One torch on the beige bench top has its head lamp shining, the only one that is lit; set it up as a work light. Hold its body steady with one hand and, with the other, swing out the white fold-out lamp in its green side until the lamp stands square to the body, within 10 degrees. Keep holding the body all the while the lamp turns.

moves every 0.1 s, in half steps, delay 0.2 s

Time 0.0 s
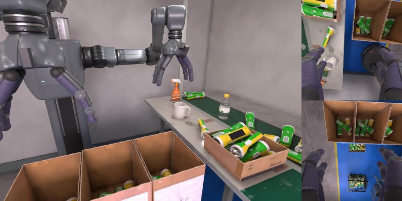C520 R446542329500600500591500541151t522413676i522587676m478587676r478413676e343493361 L530542433500600500409500459152t522588676i522412676m478412676r478588676e506522528

hold
Rt500509504i500496502m500496502r500504502
Rt500544512i500478508m500478508r500522508
Rt500582508i500451512m500451512r500549512
Rt500608488i500439510m500439510r500561510
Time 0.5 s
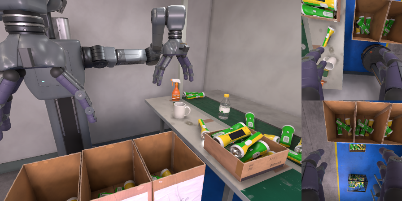C520 R446542329500600500591500541139t522424681i522583678m478583678r478417678e343493361 L530542433500600500409500459152t522588676i522412676m478412676r478588676e506522528

Rt500593472i500444504m500444504r500556504
Rt500556474
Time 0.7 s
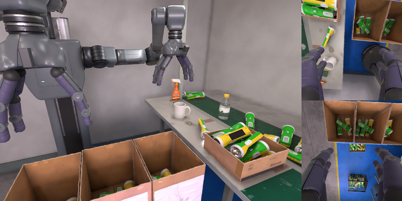C520 R446542329500600500591500541041t522489686i522549688m478549688r478451688e343493361 L530542433500600500409500459152t522588676i522412676m478412676r478588676e506522528

Ri500491500m500489499r500511499
Rt498520485i500489499m500497499r500503499
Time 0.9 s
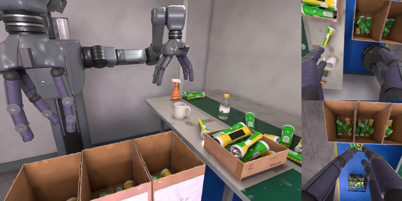C520 R446542329500600500591500541000t522524675i522536689m478525689r478475689e343493361 L530542433500600500409500459152t522588676i522412676m478412676r478588676e506522528

Rt494507494i500471488m500489489r500511489
Rt486488501i500467469m500491469r500509469
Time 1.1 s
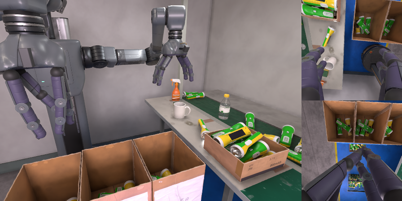C520 R446542329500600500591500541000t522526673i522539689m478517688r478483688e343493361 L530542433500600500409500459152t522588676i522412676m478412676r478588676e506522528

Rt481473504i500474448m500494449r500506449
Rt484474503i500482448m500506453r500495453
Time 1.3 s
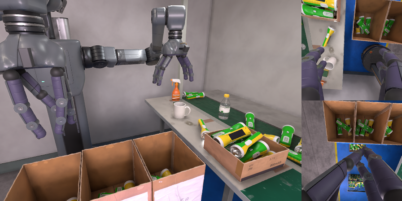C520 R446542329500600500591500541000t517525673i522533684m478508678r478492678e343493361 L530542433500600500409500459152t522588676i522412676m478412676r478588676e506522528

Rt494486501m500502470r500498470
Rt496493499i500505491m500502490r500496491
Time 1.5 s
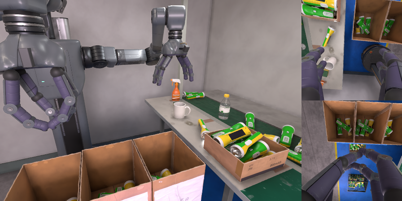C520 R446542329500600500591500541000t504505676i522511645m478509644r478491644e343493361 L530542433500600500409500459152t522588676i522412676m478412676r478588676e506522528

Ri500502496m500503496r500497496
Lt500499500i500501500m500501500r500499500
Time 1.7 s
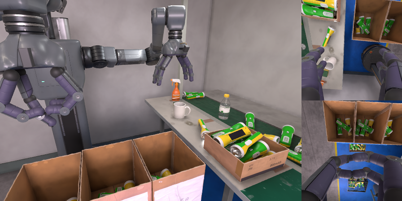C520 R446542329500600500591500541000t502502675i522514634m478511633r478490633e343493361 L530542433500600500409500459152t522588676i522412676m478412676r478588676e506522528

Rt499497502i500499496 L500502512494502501500t500491500i500509500m500509500r500491500
Rt500501501 L500508531486504499500t500488500i500512500m500512500r500488500
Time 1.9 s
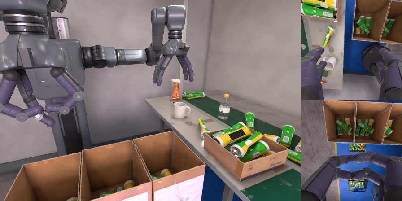C520 R446542329500600500591500541000t500498675i522515632m478512631r478487631e343493361 L530542433500600500409500459152t522587676i522412676m478412676r478588676e506522528

L501514549476506499500t500489500i500511500m500511500r500489500e457562563
L500522563469508500500t500492500i500511500m500511500r500489500e439586573
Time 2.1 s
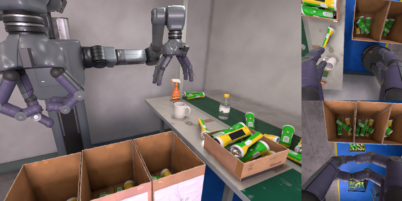C520 R446542329500600500591500541000t499497676i522515631m478513630r478487630e343493361 L530542434500600497408499460146t522582676i522418676m478418676r478582676e503525532

Rt500501500i500499499 L503528568465510501500t500495500i500511500m500511500r500489500e424594573
L508534565463510501500t500495500i500511500m500511500r500489500e413592566
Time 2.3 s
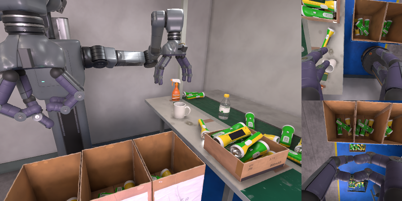C520 R446542329500600500591500541000t500499676i522514630m478514630r478487630e343493361 L530544440500599486407495463132t522575676i522425676m478425676r478575676e497535541

L510540561462510499500t500494500i500511500m500511500r500489500e403590558
L517550556460514496500t500493500i500511500m500511500r500489500
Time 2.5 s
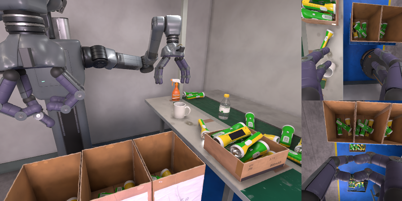C520 R446542329500600500591500541000t500499676i522514630m478514630r478487630e343493361 L531549449499595469406489469119t522571676i522433676m478433676r478567676e487545548

L530568553458518494500t500492500i500511500m500511500r500489500
L546582536463518493500t500492500i500511500m500511500r500488500
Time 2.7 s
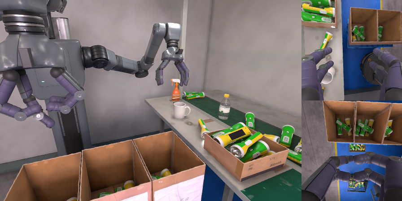C520 R446542329500600500591500541000t500500676i522514630m478514630r478487630e343493361 L532552453499591459405486474111t522568676i522438676m478438676r478562676e476555553

L561590510473518491500t500491500i500512500m500512500r500488500
L572590486488518487500t500491500i500512500m500512500r500488500e502510492
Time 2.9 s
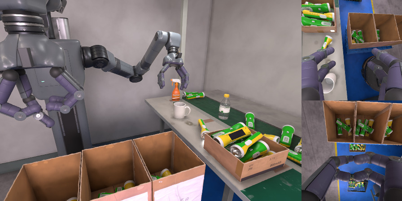C520 R446542329500600500591500541000t500500676i522514630m478514630r478487630e343493361 L536560458497583445403485483100t522563676i522444676m478444676r478556676e466564555

L578582466505518487500t500491500i500510500m500510500r500495500e545478487
L583568453519516485500t500491500i500505500m500505500r500495500e580464469
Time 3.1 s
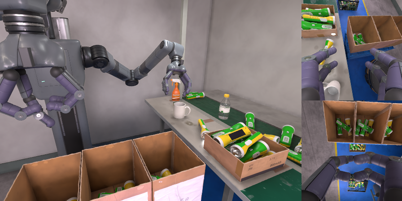C520 R446542329500600500591500541000t500500676i522514630m478514630r478487630e343493361 L545572457496578438401489493084t522556676i522453676m478453676r478547676e466566553

L588552446531514486500t500489500i500503500m500503500r500496500e601466441
L586538446541514488500t500499499i500504499m500504499e609462422
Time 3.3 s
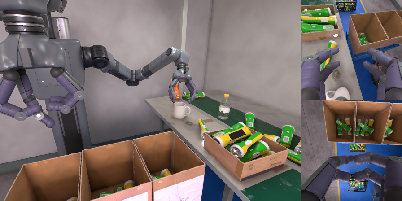C520 R446542329500600500591500541000t500500676i522514630m478514630r478487630e343493361 L552579454495580441400492498076t522552676i522457676m478457676r478544676e474562550

L581524451547512489500t500492498i500515497m500515497r500485497e606442419
L569510463545510490500t500495500i500501500m500501500r500499500e589426430
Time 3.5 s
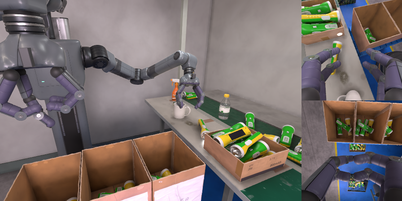C520 R446542329500600500591500541000t500500676i522514630m478514630r478487630e343493361 L563586447495589455400497505068t522545676i522459676m478459676r478542676e486558542

L549500477536506493500t500491499i500508499m500508499r500490498e565424450
L531496488524502494500t500499501i500492501m500492501r500507501
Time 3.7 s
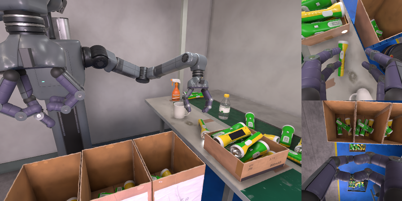C520 R446542329500600500591500541000t500500676i522514630m478514630r478487630e343493361 L571588443496596471400498509057t522542675i522467674m478467674r478534675e496550534

L515496495511500496500
L504496499t500502501r500507501
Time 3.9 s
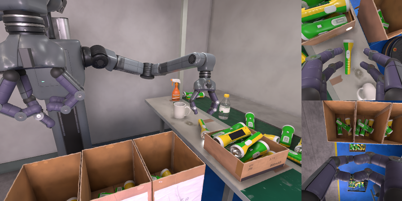C520 R446542329500600500591500541000t500500676i522514630m478514630r478487630e343493361 L575588442497598480401499510054t522539675i522466675m478466675r478534675e501543530

hold
hold
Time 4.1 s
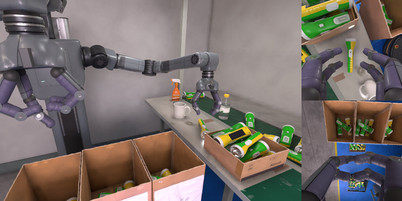C520 R446542329500600500591500541000t500500676i522514630m478514630r478487630e343493361 L576588442498598481400499510062t522541676i522460675m478460675r478540676e502542530

hold
hold
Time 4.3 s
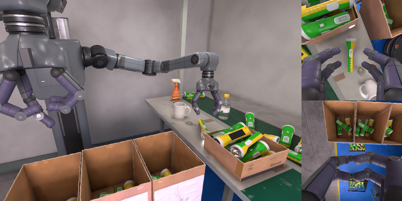C520 R446542329500600500591500541000t500500676i522514630m478514630r478487630e343493361 L576588442498598481400500510063t522541676i522459675m478459675r478540676e501542530

hold
L498498500
hold
L500498500
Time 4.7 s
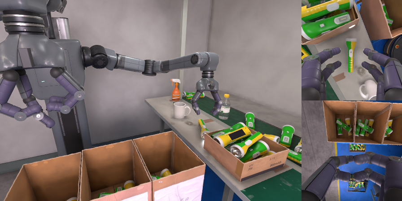C520 R446542329500600500591500541000t500500676i522514630m478514630r478487630e343493361 L575588442498598481400500510063t522541676i522459675m478459675r478540676e501543530

hold
L500500500t500496500i500503500m500503500r500497500
L500518502t500495500i500504500m500504500r500495500
L503538507t500495500
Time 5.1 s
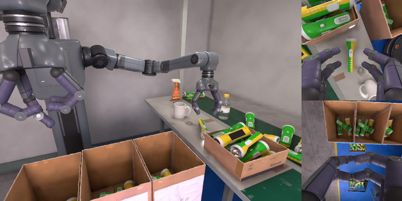C520 R446542329500600500591500541000t500500676i522514630m478514630r478487630e343493361 L576588442498598481400500510062t522540676i522459675m478459675r478540676e501542530

L504564511500502500500t500496500i500504500m500504500r500496500
L504580511t500495499i500505499m500505499r500494499
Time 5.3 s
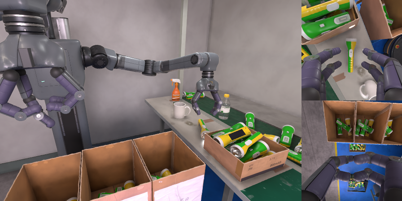C520 R446542329500600500591500541000t500500676i522514630m478514630r478487630e343493361 L575590442498598482400500510057t522537676i522462676m478462676r478538676e501544530

L503576505t500499500i500502500m500502500r500498500
L500558498t500496499i500504499m500504499r500495499e497502504
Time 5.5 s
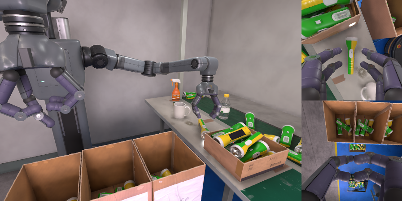C520 R446542329500600500591500541000t500500676i522514630m478514630r478487630e343493361 L576598443498598482401500511053t522535676i522463676m478463676r478536676e500545531

L499542496t500501501i500500501m500500501r500501501e500498502
L497530495t500501500e500498502
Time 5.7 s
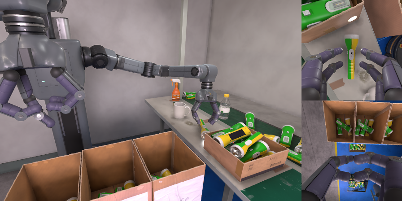C520 R446542329500600500591500541000t500500676i522514630m478514630r478487630e343493361 L576606443498598482401499511049t522533676i522465675m478465675r478533675e500546531

L499520494
L499516496
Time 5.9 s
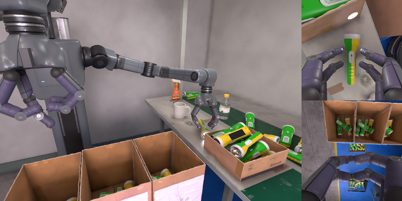C520 R446542329500600500591500541000t500500676i522514630m478514630r478487630e343493361 L576611443498598482401500511049t522533676i522466676m478466676r478533676e500545531

L500508498
hold
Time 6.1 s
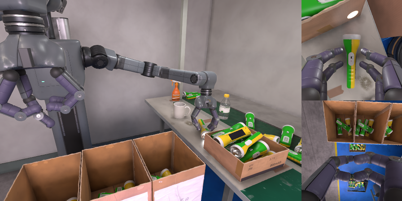C520 R446542329500600500591500541000t500500676i522514630m478514630r478487630e343493361 L576612442498598482401500511050t522534676i522465676m478465676r478534676e500545531

hold
L498500500t500497500i500503500m500503500r500496500
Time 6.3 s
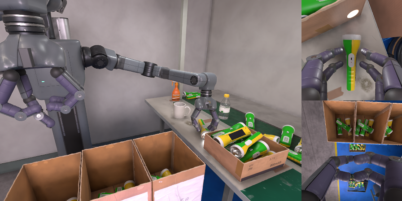C520 R446542329500600500591500541000t500500676i522514630m478514630r478487630e343493361 L576613442498598481401500511050t522534676i522465676m478465676r478534676e500545531

L498502500t500495500i500505500m500505500r500494500
L500504498i500505500m500505500
L500504498t500495500i500505500m500505500r500494500
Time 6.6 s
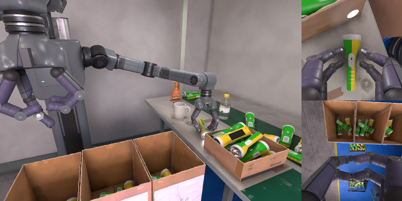C520 R446542329500600500591500541000t500500676i522514630m478514630r478487630e343493361 L576613442498598481401500511048t522533676i522467676m478467676r478532676e500545531

L500502500t500495500i500505500m500505500r500494500
L500502500i500505500m500505500r500494500
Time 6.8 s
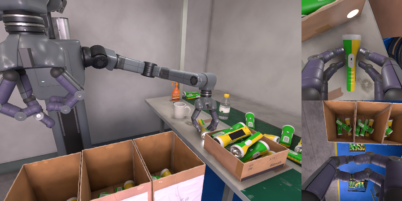C520 R446542329500600500591500541000t500500676i522514630m478514630r478487630e343493361 L576614442498598481401500511041t522530676i522470676m478470676r478529676e500545530

L500504498t500495500i500505500m500505500r500494500
Lt500501500i500501500m500505500r500494500
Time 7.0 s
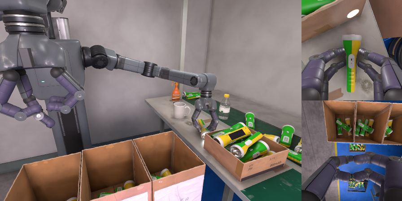C520 R446542329500600500591500541000t500500676i522514630m478514630r478487630e343493361 L576614442498598481401500511035t522526676i522473676m478473676r478524676e500545530

L500502500t500501500m500505500r500498500
Lt500499500i500502500m500501500
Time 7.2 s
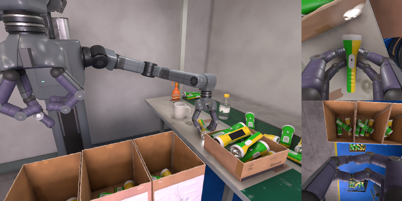C520 R446542329500600500591500541000t500500676i522514630m478514630r478487630e343493361 L576614442498598481401500511034t522525676i522473676m478476676r478522677e500545530

Lt500490497i500514496m500512496r500486495
L498502500t500481494i500525491m500523490r500475489
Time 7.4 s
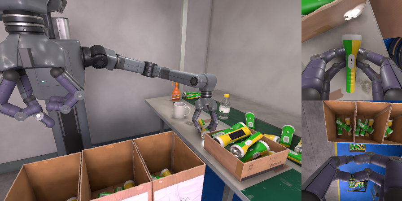C520 R446542329500600500591500541000t500500676i522514630m478514630r478487630e343493361 L576614442498598481401500511035t522527676i522473676m478476676r478522677e500545530

L498500500t500479492i500530487m500529487r500469486
L500492500i500530487m500529487
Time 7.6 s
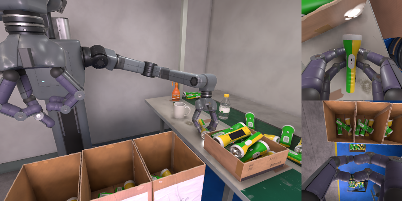C520 R446542329500600500591500541000t500500676i522514630m478514630r478487630e343493361 L576615442498598481401500511031t522524676i522475676m478477676r478520676e500545530

L500480500t500480492i500531487m500529487r500470486
L496462499t500479492m500530487
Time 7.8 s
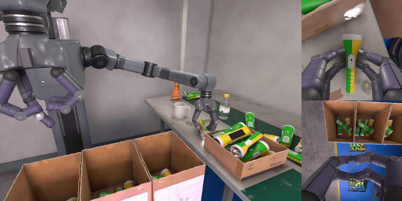C520 R446542329500600500591500541000t500500676i522514630m478514630r478487630e343493361 L576615442498598481401500511030t522524675i522475676m478478675r478519676e500545530

R499498504 L488446498500498502500t500479491r500469485
R501500516495506493500 L469432494498488510500t500478490i500533485m500532485r500468484
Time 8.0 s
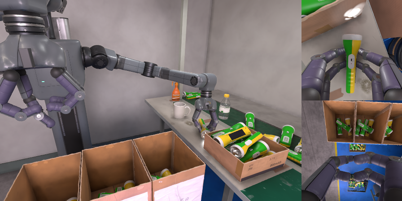C520 R446542329500600500591500541000t500500676i522514630m478514630r478487630e343493361 L576611442498598481401500511029t522523675i522475676m478478675r478519676e500546531

R502500533491512484500 L445424489496478520500
R504500552485518473500 L431426486495474526500t500478491e493512505
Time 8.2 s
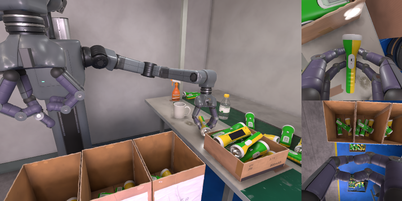C520 R446542331502600499592499539000t500500676i522514630m478514630r478487630e342493360 L573604441496598480400497507029t522523675i522475676m478478675r478519676e499547531

R507500569480522466500 L428430482492472529500e495508503
R513502578477522461500 L429434476493470533500
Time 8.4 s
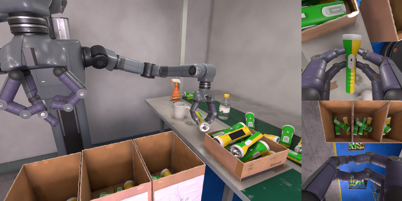C520 R447542334508600495593494535000t500500676i522514630m478514630r478487630e334493359 L568598440491597478400490499029t522523675i522475675m478478675r478519675e498548532

R521504582476522457500 L431436470493468537500
R528506583475522452500 L432438462494468542500
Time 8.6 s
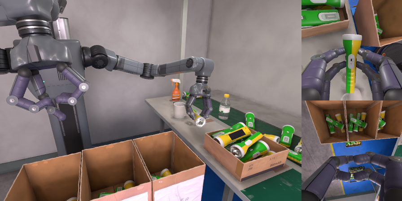C520 R449542344524595482595481526000t500500676i522514630m478514630r478487630e325492358 L557588437481594473404476486029t522523675i522475675m478478675r478519675e498550532

R533506582473520450500e471498500 L437440457495470544500
R536506574475516452500e491490502 L446444453496472542500
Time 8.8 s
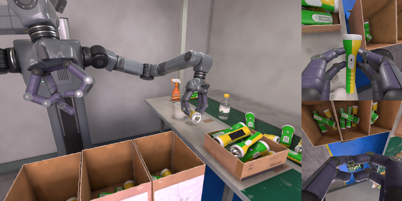C520 R452542350535590473593471522000t500500676i522514630m478514630r478487630e320492358 L552583434473591469409466478029t522523675i522475676m478478675r478519675e498551531

R538506567476514455500e514498501 L452450452496472542500
R541506563476510455500 L457454449498474542500
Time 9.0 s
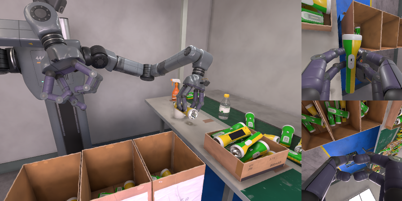C520 R456543358548579461588456519000t500500676i522514630m478514630r478487630e319491358 L545577429463586464418452469029t522523675i522475676m478478675r478519675e499550530

R541506559477508453500 L462456446498474542500
R544504554477508451500 L464456444500474541500
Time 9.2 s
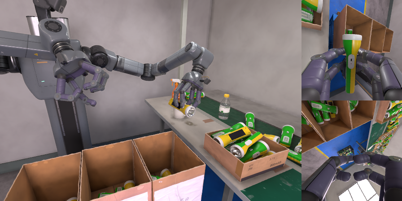C520 R461543365558566452580444520000t500500676i522514630m478514630r478487630e323493358 L539571424455579459430440462029t522523675i522475676m478478675r478519675e500549528

R547504552477506451500 L467458442502476543500
R551502553478504449500e581548502 L468456437501476545500e517472485
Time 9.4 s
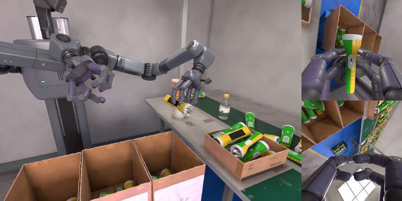C520 R466543371567551445570432523000t500500676i522514630m478514630r478487630e329497357 L535566418447571454444430456029t522523675i522475676m478478675r478519675e501548526

R553500551478502445500e586550509 L466454434505476546500
R553498553479500441500e589558514 L465450432507476548500
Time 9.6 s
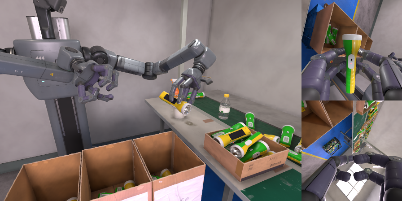C520 R471542377573533441557423527000t500500676i522514630m478514630r478487630e338502357 L531562411441563450460423451029t522523675i522475676m478478675r478519675e503545525

R549496552483498440500e591564524 L463446431509476549500
R547494550485496440500e586560529 L460444435511476547500
